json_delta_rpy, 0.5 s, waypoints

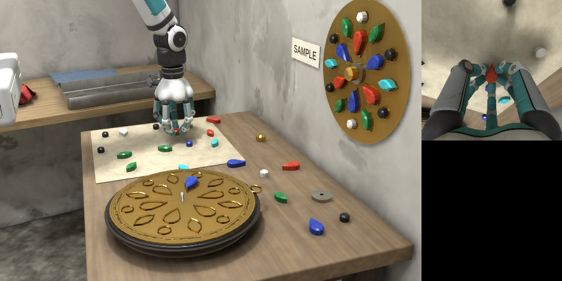R 537 210 36, 0 0 -100, 90 -43 0, 26, tips 0 -23 147, 21 -6 147, 11 15 147, -13 18 147, -19 -7 147. Base. Camera 258 -916 470, 30 88 -38, 94 -33 -3

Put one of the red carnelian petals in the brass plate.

{"arm": {"position": {"x": -32.3, "y": -112.8, "z": 46.4}, "rotation": {"roll": 0.2, "pitch": -0.1, "yaw": -15.1}, "grip": 0.07, "thumb": {"thumb_x": 0.0, "thumb_y": 7.3, "thumb_z": -3.3}, "index": {"index_x": -10.0, "index_y": 1.0, "index_z": -4.0}, "middle": {"middle_x": -4.9, "middle_y": -6.7, "middle_z": -4.4}, "ring": {"ring_x": 6.2, "ring_y": -8.2, "ring_z": -4.4}, "little": {"little_x": 7.3, "little_y": 3.0, "little_z": -4.1}}, "base": {"forward": 0.0, "left": 0.2, "turn_left": 0.0}}
